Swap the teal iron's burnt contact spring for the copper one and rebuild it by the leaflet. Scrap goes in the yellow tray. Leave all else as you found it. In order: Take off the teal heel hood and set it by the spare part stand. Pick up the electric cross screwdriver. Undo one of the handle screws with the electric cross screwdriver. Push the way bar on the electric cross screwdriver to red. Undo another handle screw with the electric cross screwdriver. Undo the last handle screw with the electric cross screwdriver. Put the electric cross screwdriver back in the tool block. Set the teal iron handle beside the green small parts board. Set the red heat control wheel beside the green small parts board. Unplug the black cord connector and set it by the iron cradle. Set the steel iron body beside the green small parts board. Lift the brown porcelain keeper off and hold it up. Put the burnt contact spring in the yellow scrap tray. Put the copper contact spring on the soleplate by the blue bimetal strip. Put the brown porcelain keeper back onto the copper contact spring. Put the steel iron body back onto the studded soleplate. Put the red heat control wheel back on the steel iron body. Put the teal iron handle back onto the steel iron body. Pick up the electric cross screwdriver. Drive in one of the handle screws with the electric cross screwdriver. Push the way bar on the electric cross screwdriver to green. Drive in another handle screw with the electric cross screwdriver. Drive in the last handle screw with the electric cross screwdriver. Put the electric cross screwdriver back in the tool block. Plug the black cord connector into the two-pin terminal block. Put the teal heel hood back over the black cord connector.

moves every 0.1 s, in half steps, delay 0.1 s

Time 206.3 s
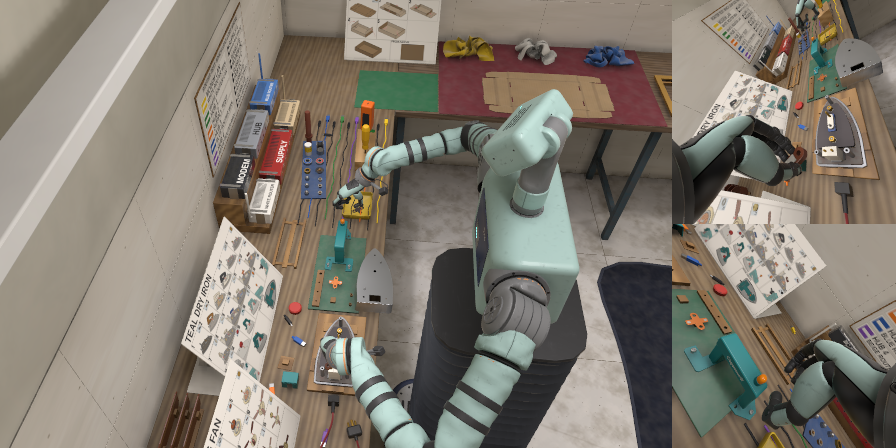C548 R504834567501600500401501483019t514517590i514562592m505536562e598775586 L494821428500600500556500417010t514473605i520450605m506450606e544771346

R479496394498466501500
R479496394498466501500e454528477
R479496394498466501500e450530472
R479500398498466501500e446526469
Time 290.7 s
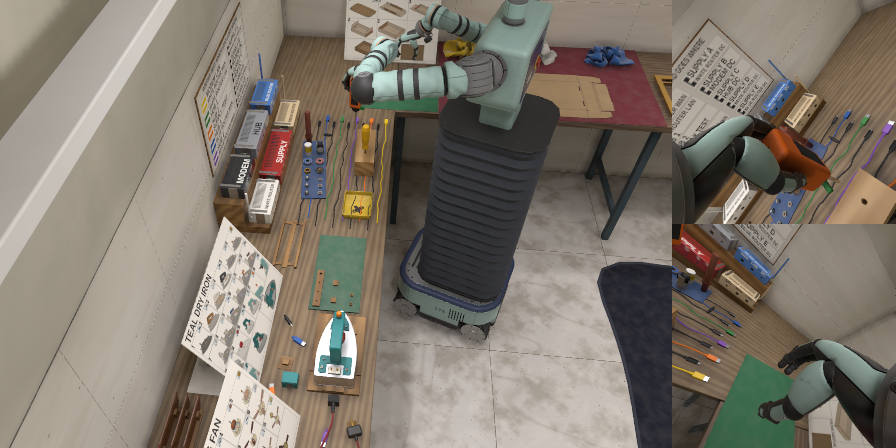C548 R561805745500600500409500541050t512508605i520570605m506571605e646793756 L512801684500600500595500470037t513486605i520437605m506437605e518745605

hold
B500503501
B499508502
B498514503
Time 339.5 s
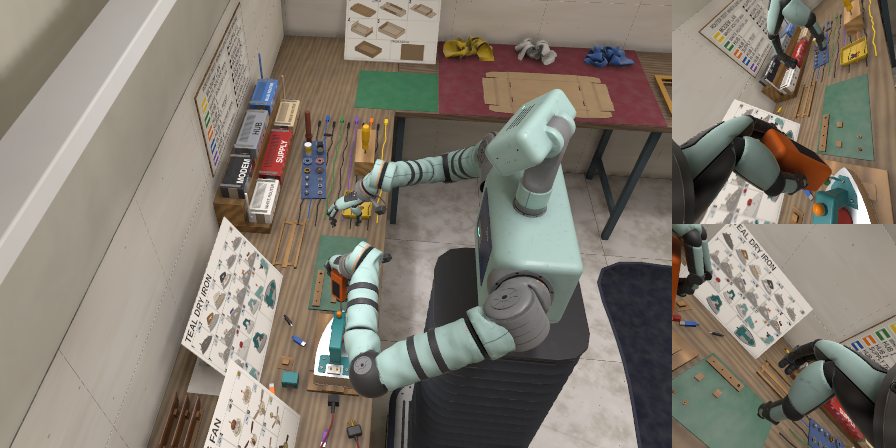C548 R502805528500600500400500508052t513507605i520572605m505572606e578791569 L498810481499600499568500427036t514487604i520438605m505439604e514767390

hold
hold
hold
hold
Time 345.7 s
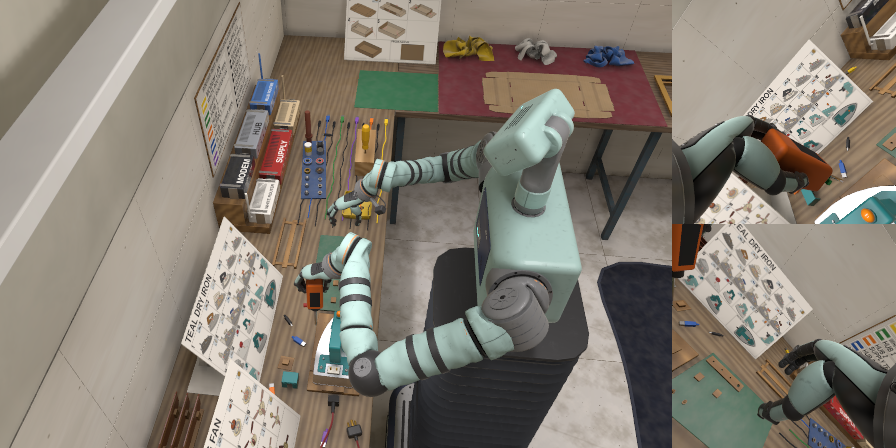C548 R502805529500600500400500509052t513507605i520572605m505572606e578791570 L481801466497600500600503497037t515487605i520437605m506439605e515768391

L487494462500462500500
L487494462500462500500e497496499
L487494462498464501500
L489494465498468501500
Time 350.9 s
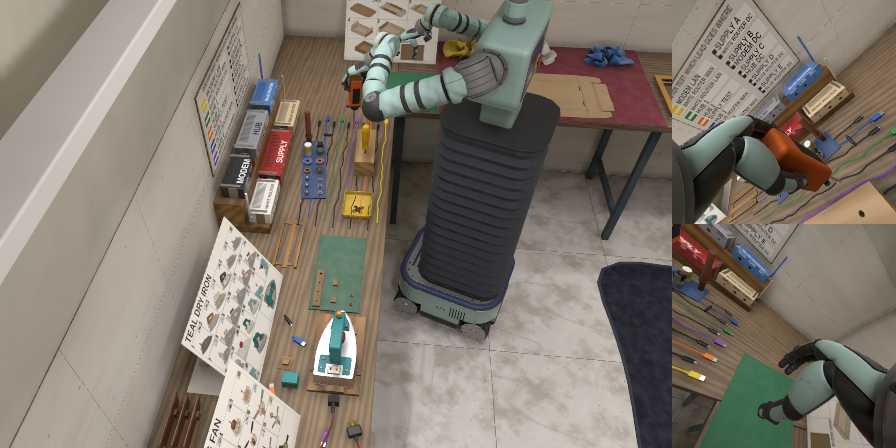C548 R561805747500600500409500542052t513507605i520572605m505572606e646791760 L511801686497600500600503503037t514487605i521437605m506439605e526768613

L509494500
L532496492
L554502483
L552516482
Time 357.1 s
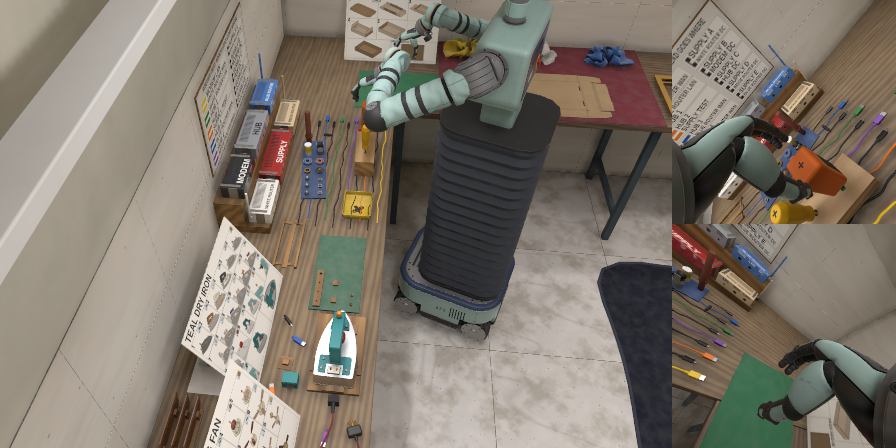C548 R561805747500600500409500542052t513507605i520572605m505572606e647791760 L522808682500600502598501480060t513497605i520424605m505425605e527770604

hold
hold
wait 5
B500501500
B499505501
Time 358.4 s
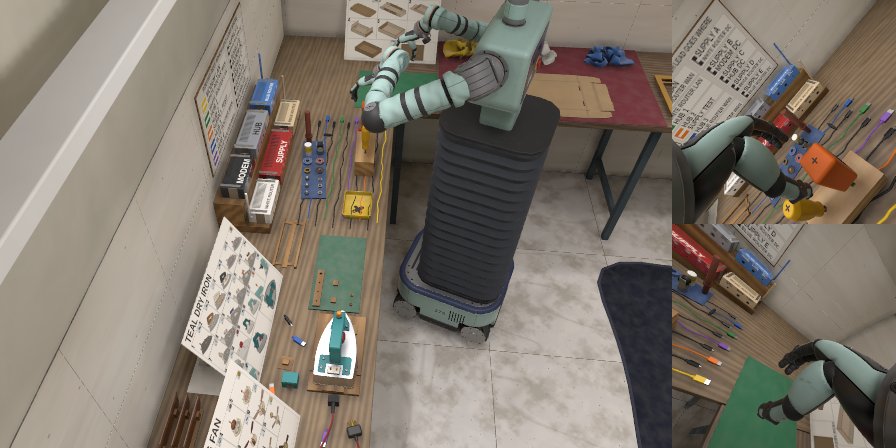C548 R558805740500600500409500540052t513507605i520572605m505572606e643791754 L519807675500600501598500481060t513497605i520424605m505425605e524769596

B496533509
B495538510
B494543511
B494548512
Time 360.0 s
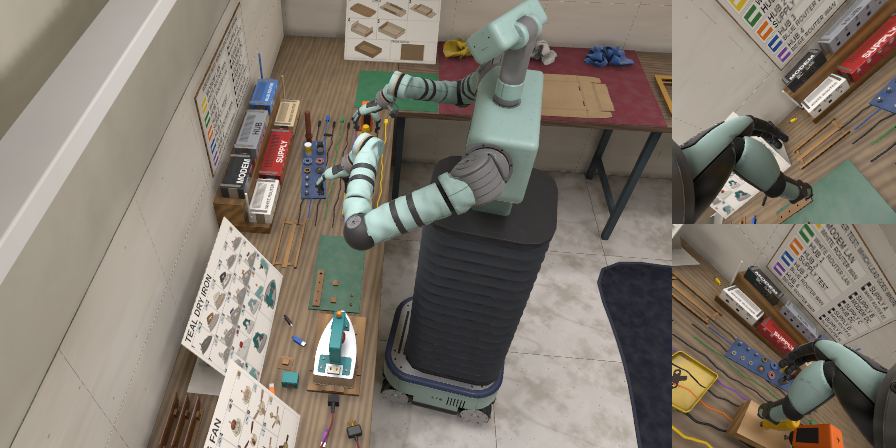C548 R518805625500600500403500523052t513507605i520572605m505572606e599791655 L492807553500600501600500500060t513497605i520424605m505425605e512769478

B491569518
B491568518
B491566517
B491563516
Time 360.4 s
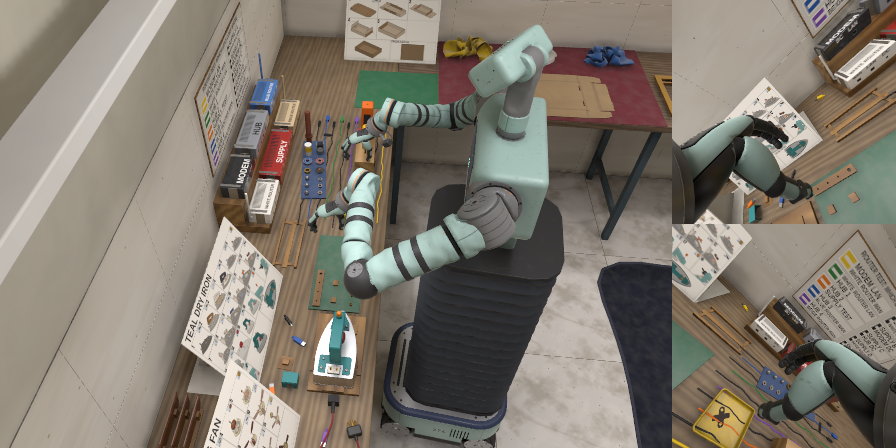C548 R511805594500600500402500518052t513507605i520572605m505572606e592791631 L489807521500600501600500505060t513497605i520424605m505425605e512769451

B492560516
B492557515
B493553514
B493549513
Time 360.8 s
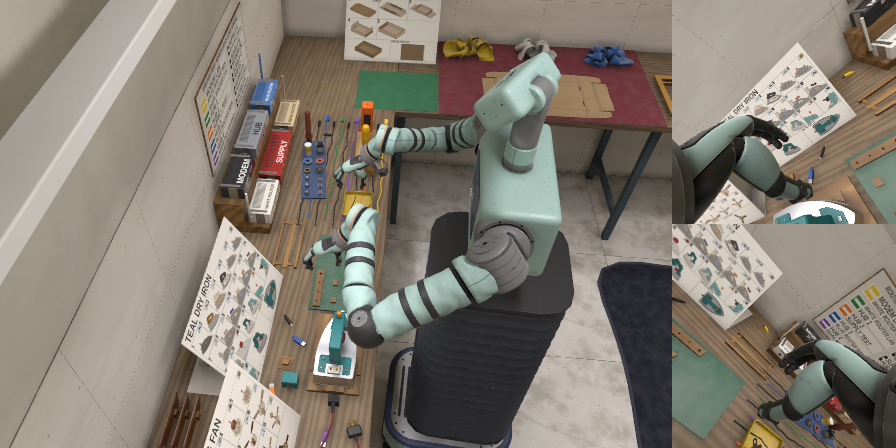C548 R505805559500600500401500513052t513507605i520572605m505572606e583791597 L487807485500600501599500510060t513497605i520424605m505425605e515769413

B494544511
L504496503 B495540510
B496535509
B496529508
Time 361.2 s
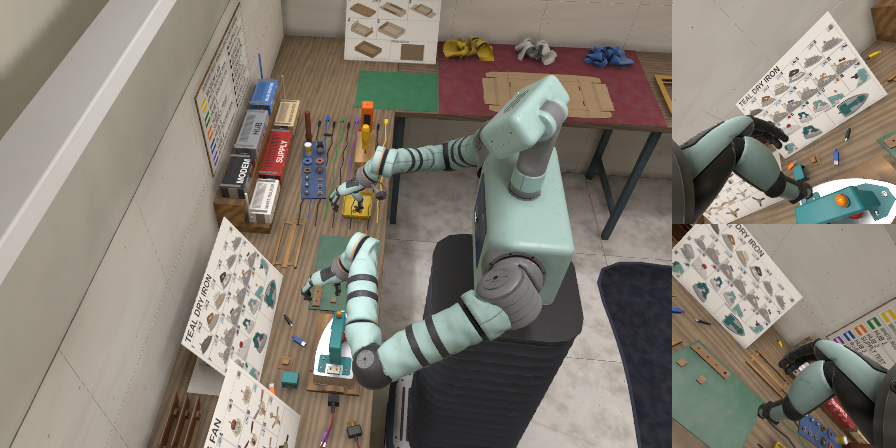C548 R503805540500600500400500510052t513507605i520572605m505572606e580791583 L487807465500600501599500513060t513497605i520424605m505425605e516769396

B497524506
B498519505
B498513503
B499507502
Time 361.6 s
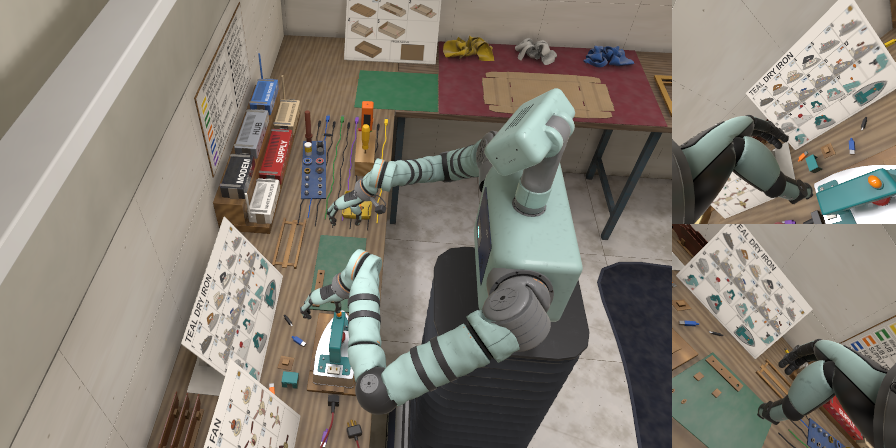C548 R502805528500600500400500508052t513507605i520572605m505572606e578791571 L487807453500600501599500515060t513497605i520424605m505425605e518769383

hold
hold
hold
hold
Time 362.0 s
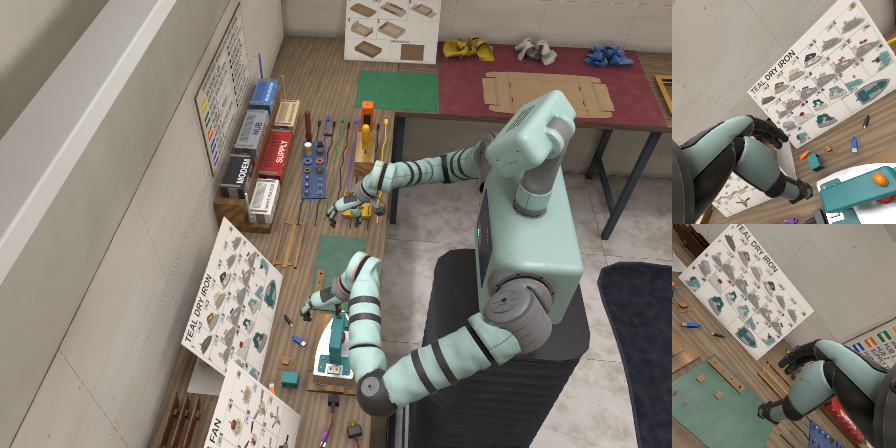C548 R502805528500600500400500508052t513507605i520572605m505572606e578791569 L487807453500600501599500515060t513497605i520424605m505425605e518769381

hold
hold
L506518477509504500500t500495500i500505500m500505501
L509542457518510500500
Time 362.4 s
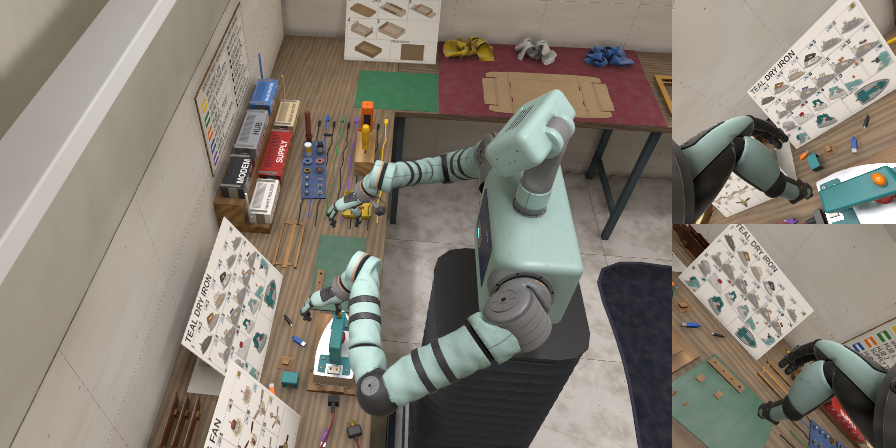C548 R502805527500600500400500508052t513507605i520572605m505572606e578791569 L488809451500600504599500514058t513496605i520425605m505426605e520770378

L513558442525514501500i500505500m500505500
L515568434530514500500t499500500i500501500m500501500
L515570429532516501500t500493500i500503500m500504499
L513572430532516501500t500499500i500502500m500501500e577490409
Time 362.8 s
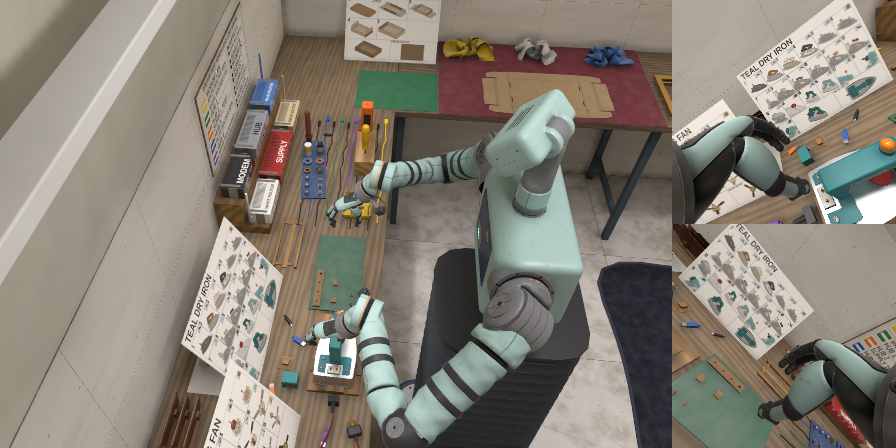C548 R502805527500600500400500508052t513507605i520572605m505572606e578791569 L490822440501598521600498504050t513493605i520430605m505430605e530773362

L513574430532516501500t500494500i500504500m500504500e570486426
L513576435530516502500t500501500i500501500m500499500
L512582449523512501500t500501500i500499500m500499500
L508586467516508501500i500499500
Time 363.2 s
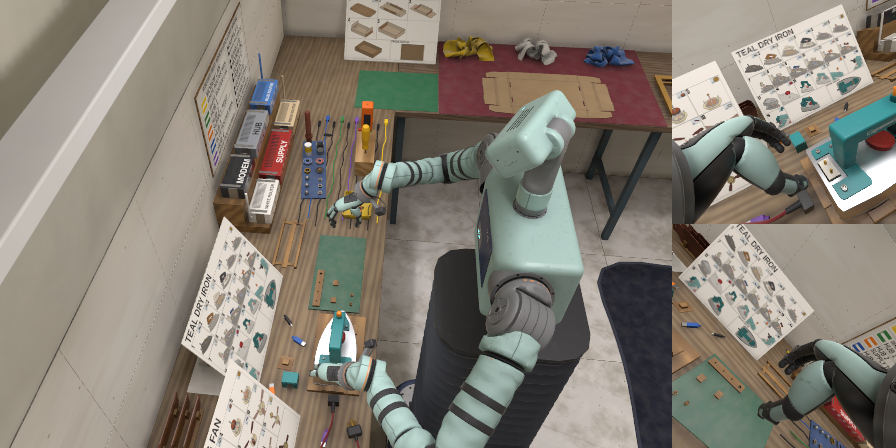C548 R502805527500600500400500508052t513507605i520572605m505572606e578791569 L493839426504591542600500492044t513489605i520433605m505432605e546771346

L505578484509504500500
L503560494
L502532499
hold
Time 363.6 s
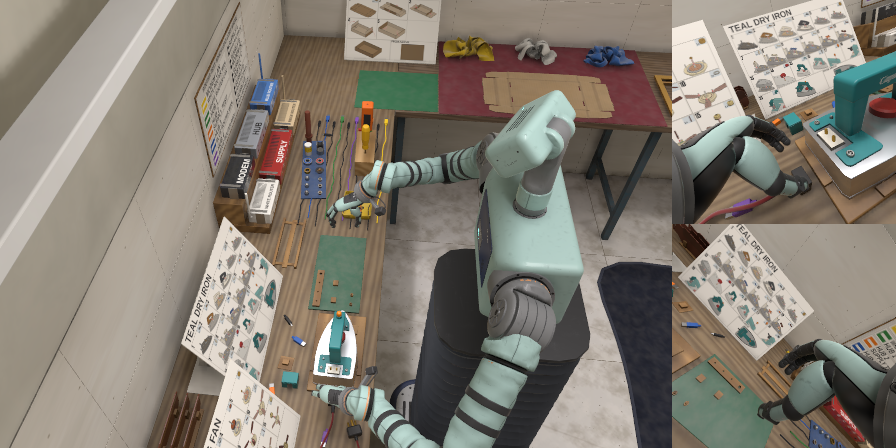C548 R502805527500600500400500508052t513507605i520572605m505572606e578791569 L493854423505588547599500489046t513490605i520432605m505431605e552780348

hold
hold
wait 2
L498498501
hold
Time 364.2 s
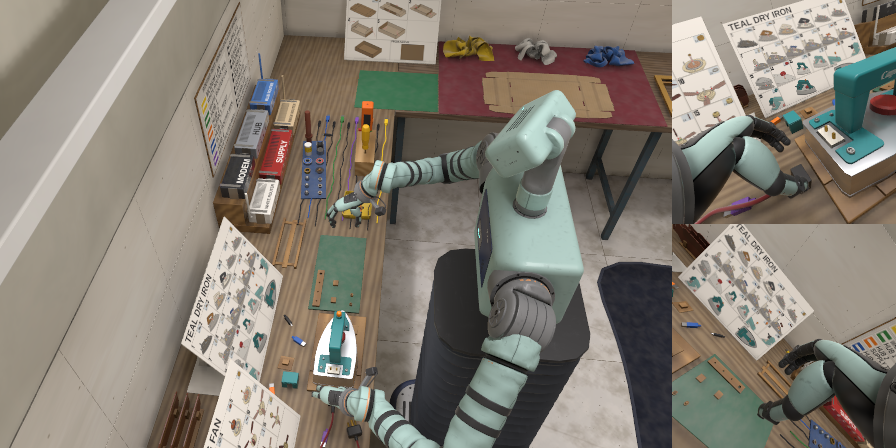C548 R502805527500600500400500508052t513507605i520572605m505572606e578791569 L493855423505588547599500489046t513490605i520432605m505431605e552780348

L501496502
hold
hold
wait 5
L504522503491494500500
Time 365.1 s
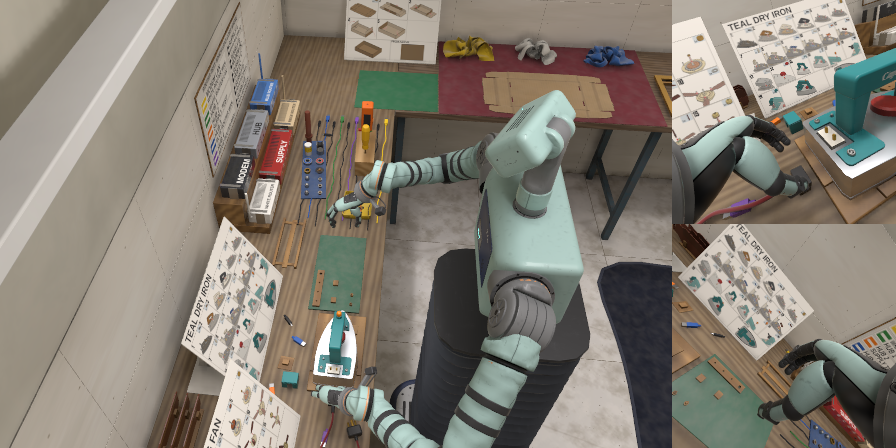C548 R502805527500600500400500508052t513507605i520572605m505572606e578791569 L493854424505588547599500489046t513490605i520432605m505431605e552780348

L505544506485490501500
L504542507487492500500
L502534504491494500500e501522524
L503524501494496501500
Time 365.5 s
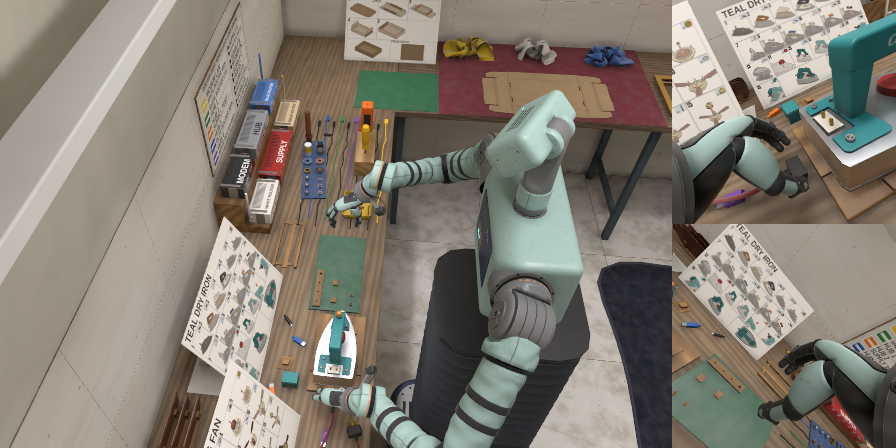C548 R502805527500600500400500508052t513507605i520572605m505572606e578791569 L493862424503592540600499494046t513490605i520432605m505431605e553786353

L502514499
L502506499500500500500
L502500499
hold
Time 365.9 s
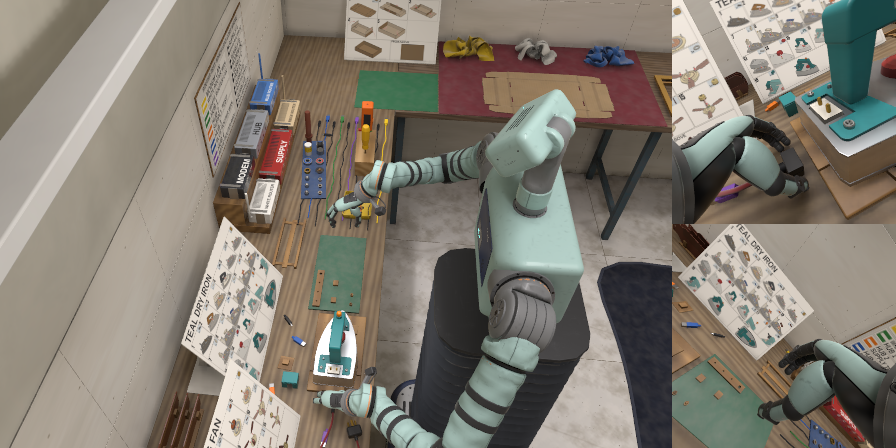C548 R502805527500600500400500508052t513507605i520572605m505572606e578791569 L493866424502593538600499496046t513490605i520432605m505431605e554788356

hold
Lt500495500i500505500m500505500
hold
Lt500495500i500505500m500505500
Lt500496500i500505500m500505500
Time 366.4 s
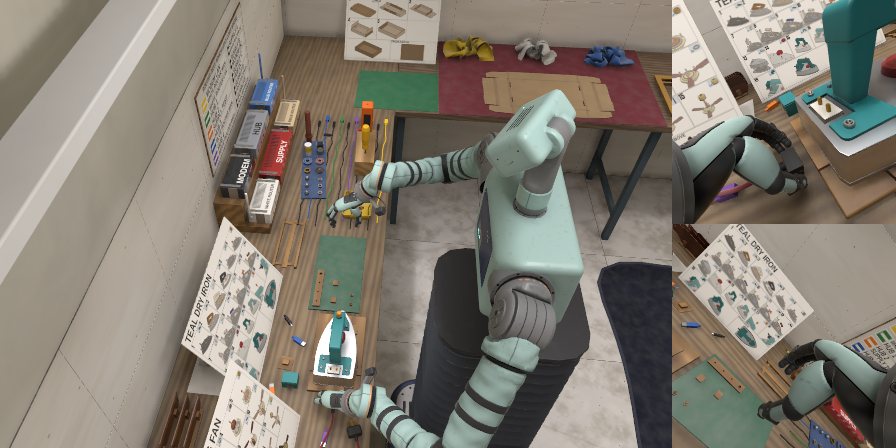C548 R502805527500600500400500508052t513507605i520572605m505572606e578791569 L493866424502593538600499496037t513486605i520436605m505436605e554788356

Lt500496500i500505500m500505500
Lt500496500i500505500m500505500
Lt500495500i500506500m500505500
Lt500495500i500506500m500505500
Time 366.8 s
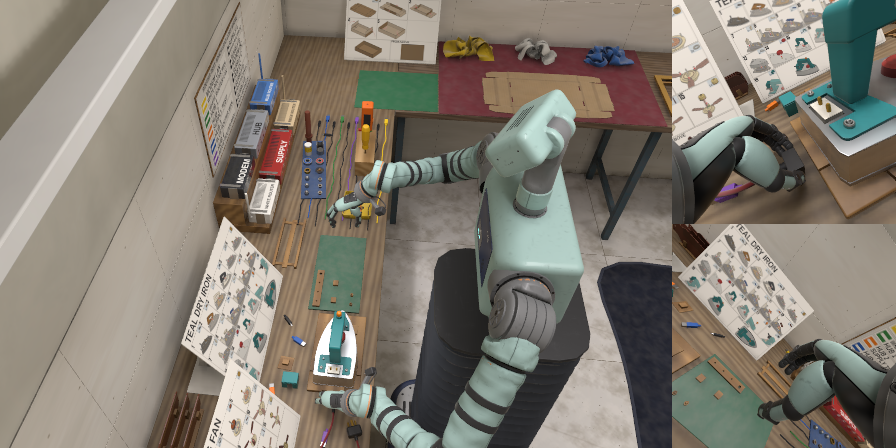C548 R502805527500600500400500508052t513507605i520572605m505572606e578791569 L493866424502593538600499496028t513482605i520442606m505442605e554788356

Lt500496499i500502499m500501499
Lt501488497i499504498m500504498
Lt501481495i499508498m500507497
Lt502480494i499509497m500509497
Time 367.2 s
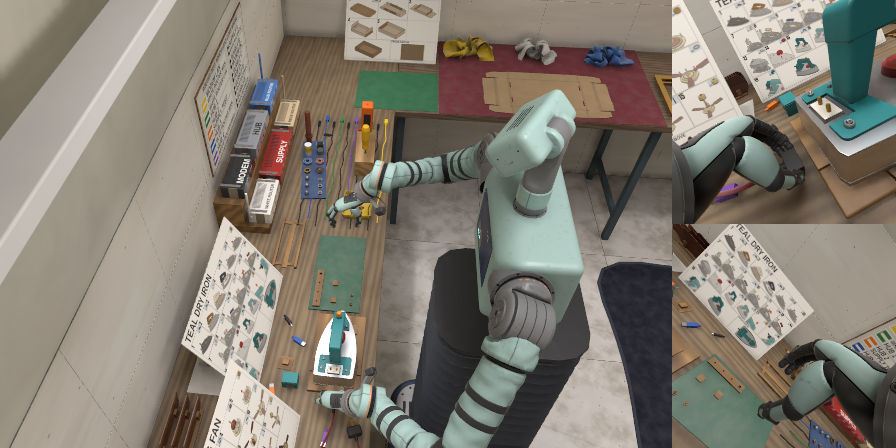C548 R502805527500600500400500508052t513507605i520572605m505572606e578791569 L493866424502593538600499496026t513481605i520443605m505442605e554788356

L502494499i499511498m499510497
L503488501i498511497
L500476500503500501500
L500460500507502501500
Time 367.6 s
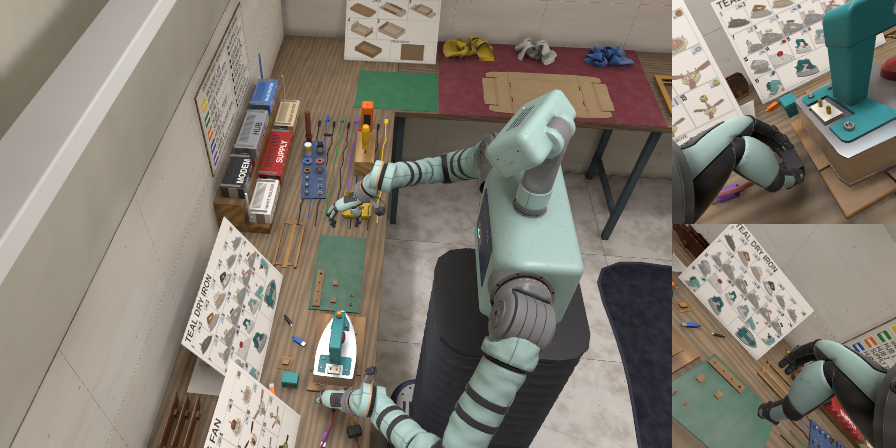C548 R502805527500600500400500508052t513507605i520572605m505572606e578791569 L493865424502592538600499496025t513480604i520443606m505443605e554788355

L502442499513506500500
L501424497521510498500
L500422504522510500500
L502436517520508499500
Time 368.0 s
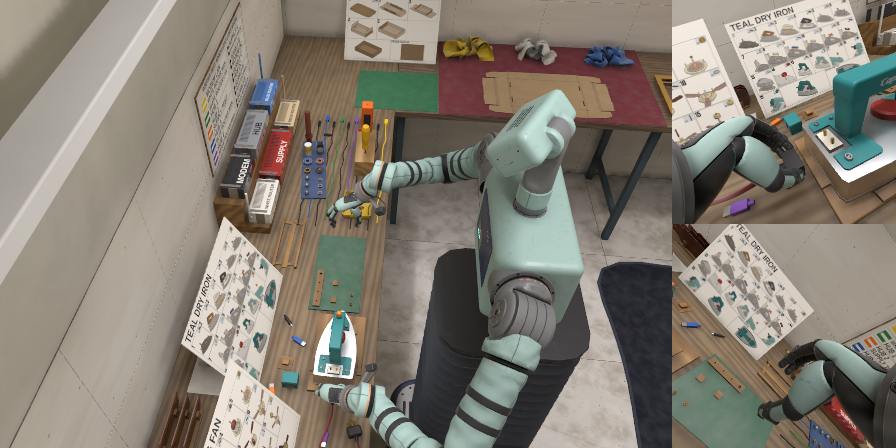C548 R502805527500600500400500508052t513507605i520572605m505572606e578791569 L493849425505586550599500490025t513480604i519443605m505443605e552778347

L502458530513506500500
L501480538e483502511
L501494540
L502500539
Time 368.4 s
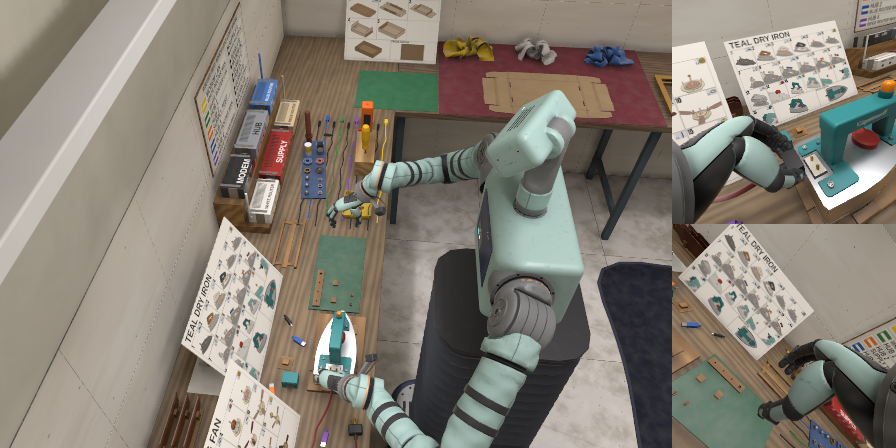C548 R502805527500600500400500508052t513507605i520572605m505572606e578791569 L493844433506583555599501487025t513480604i519443605m505443605e549778348

L502500535502500499500
L503502528
L504502516t500481495
hold
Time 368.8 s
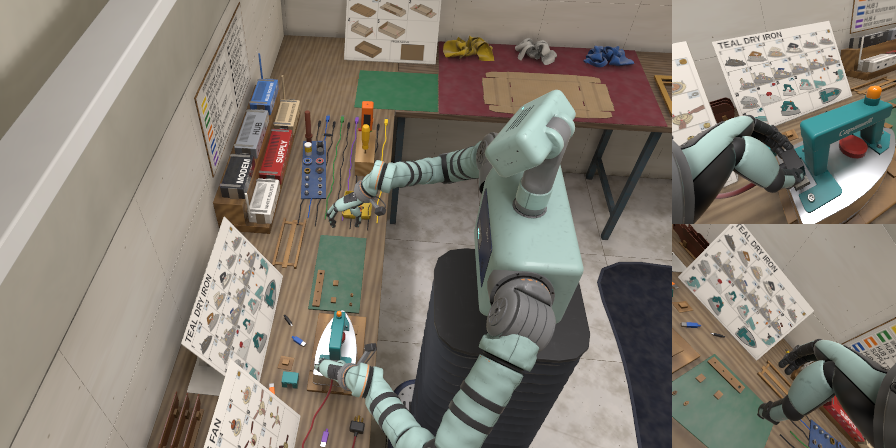C548 R502805527500600500400500508052t513507605i520572605m505572606e578791569 L493845439507583556599500487025t513480604i519443605m505443605e548781352

L503498501
hold
hold
hold
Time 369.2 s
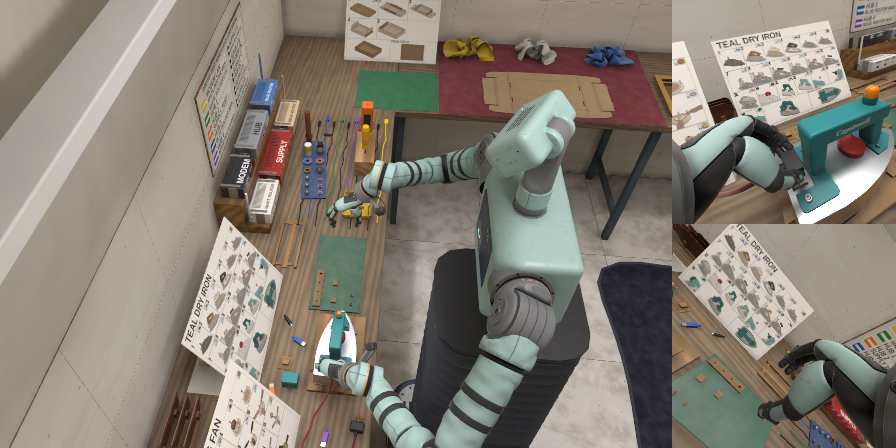C548 R502805527500600500400500508052t513507605i520572605m505572606e578791569 L494845439507583556599500487025t512481604i519443605m505443605e548781352

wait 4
L501500502496498500500
L501502502491496500500
L501502502493498499500
L501504502
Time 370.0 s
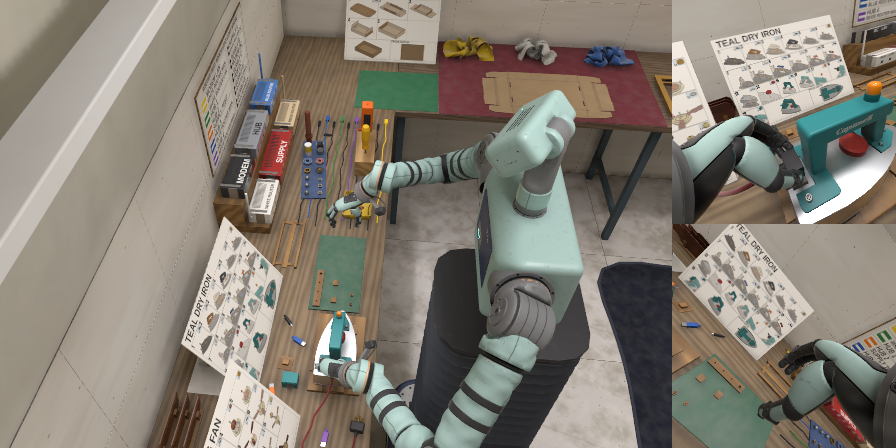C548 R502805527500600500400500508052t513507605i520572605m505572606e578791569 L493846439506585552599500489025t512481604i519443605m505443605e548782353

L502504499
L502504499t503480494
L502504499
L503504501
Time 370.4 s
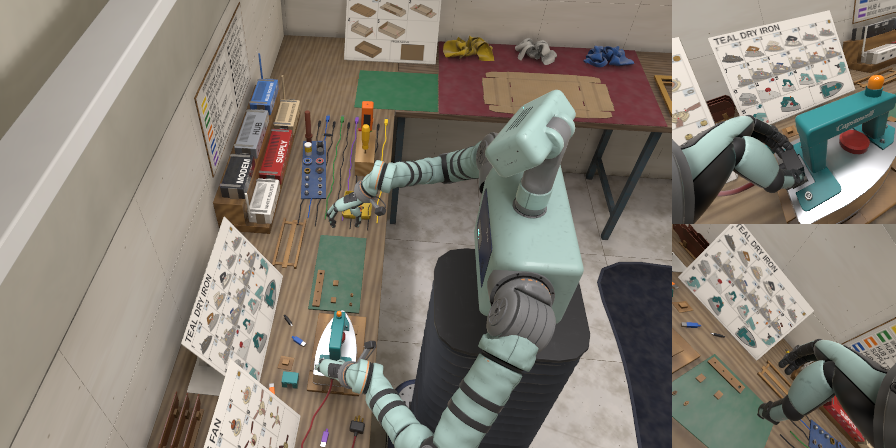C548 R502805527500600500400500508052t513507605i520572605m505572606e578791569 L493848439506585552599499489025t512480604i519443605m505443605e548783354

L503506501
L502506499
L502504499
L503504501
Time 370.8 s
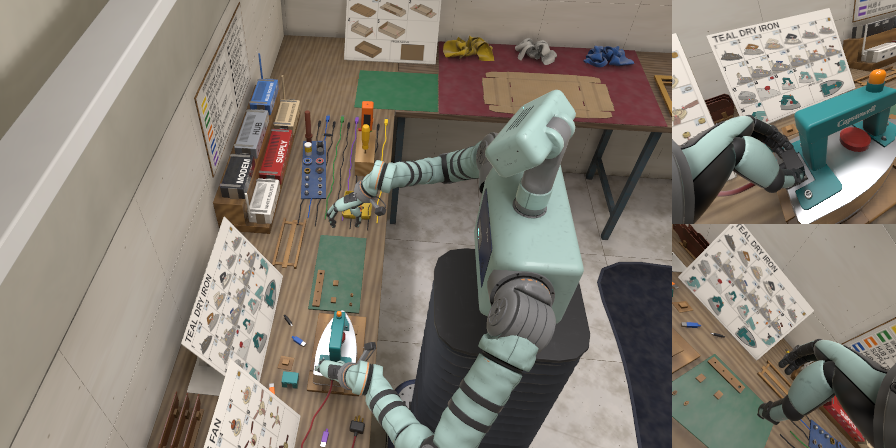C548 R502805527500600500400500508052t513507605i520572605m505572606e578791569 L493849439506585552599499489025t513480604i519443605m505443605e548783355

L503502501
L504502498
hold
hold
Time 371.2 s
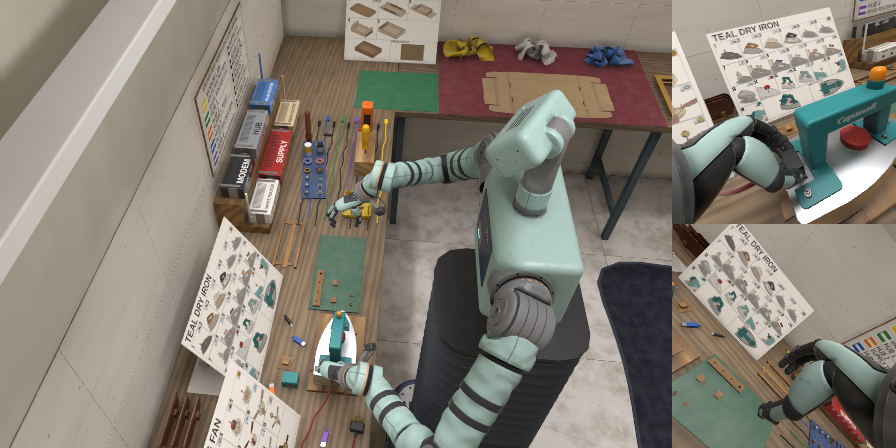C548 R502805527500600500400500508052t513507605i520572605m505572606e578791569 L493850439506585552599500489025t513480604i519443605m505443605e548784355

Lt501481495m500510496
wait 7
Lt500489498i500506499m500506498
L504498500t500499500i500501500m500501500
L504496500t500501500i500499500m500499500
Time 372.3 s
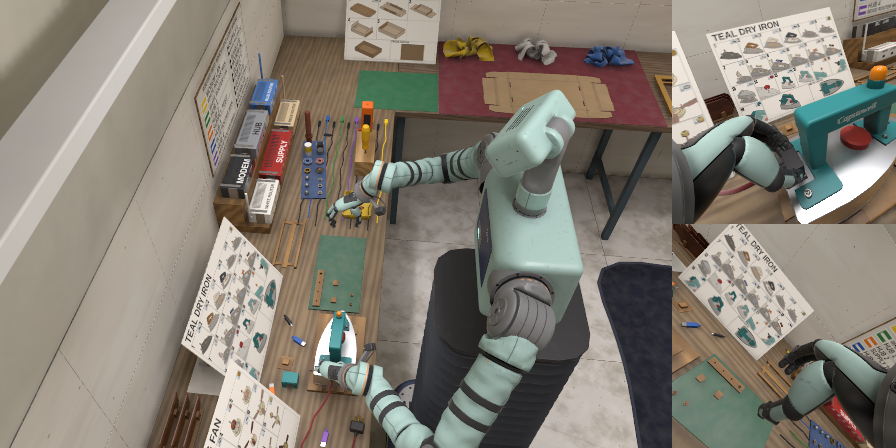C548 R502805527500600500400500508052t513507605i520572605m505572606e578791569 L493850439506585552599500489026t513480605i520442606m505442605e548784355

Lt500501500i499499500m500499500
L502496499t500502500i500498500m500498500
L502494499t500502500i500497500m500498500
L501486497t500507500i500492500m500492500
